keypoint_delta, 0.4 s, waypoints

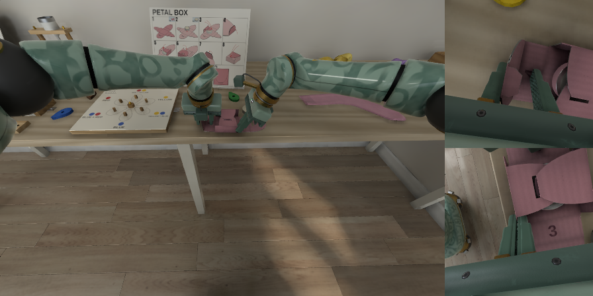R 57 356 407, -45 89 5, 0 -6 100, 1. L -62 359 447, -3 93 36, 100 3 1, 34. Base. Head -1 48. Camera 379, 0 75 67, 100 0 0

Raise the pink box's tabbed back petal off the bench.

R500501500499499504499500495 L501501500464499500532501501 B500500500 E501499
